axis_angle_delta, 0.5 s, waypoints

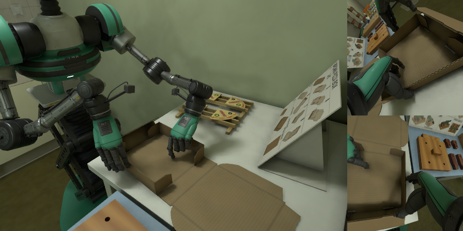R 458 -66 871, -22 32 -92, 82 -45 -35, 96, tips 15 -9 123, 21 103 125, 4 106 125, -13 107 121, -28 104 102. L 557 111 818, 0 7 -100, 0 100 7, 48, tips 13 -4 123, 15 -91 123, 6 -44 74, -10 -40 66, -21 -39 59. Base. Camera 968 -350 1317, -60 62 -50, 74 67 -4

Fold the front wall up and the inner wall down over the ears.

right position: 0.1 0.1 -0.1; rotation: -0.14 0.38 0.91 0.2; gripper: 9.4; thumb: 0.0 0.1 0.1; index: 0.0 -0.8 0.2; middle: 0.0 0.0 -0.1; ring: 0.0 -0.1 0.0; little: 0.0 0.0 0.0
left position: -0.1 0.4 -1.4; rotation: 0.97 0.25 0.07 2.4; gripper: 3.4; thumb: 0.1 -0.5 0.0; index: 0.1 1.3 0.2; middle: 0.0 0.0 0.0; ring: 0.0 0.0 0.0; little: 0.0 0.0 0.0
base: 0.0 0.0 0.0
